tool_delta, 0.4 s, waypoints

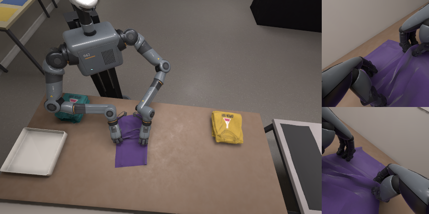R -207 1067 333, 12 99 -10, 14 -11 -98, 0, tips 17 44 121, 24 58 124, 6 59 124, -13 54 121. L -59 1067 343, -12 99 -2, 2 3 100, 65, tips 18 -3 124, 27 -85 125, 6 -84 124, -16 -80 121. Base. Camera 1085, 6 87 49, 100 -7 0

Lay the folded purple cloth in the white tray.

R501499501501500500500t503519491i499486494m500493497r500501500 L501500490501496498494t499493500i500502500m500500500r500498500 B500500500
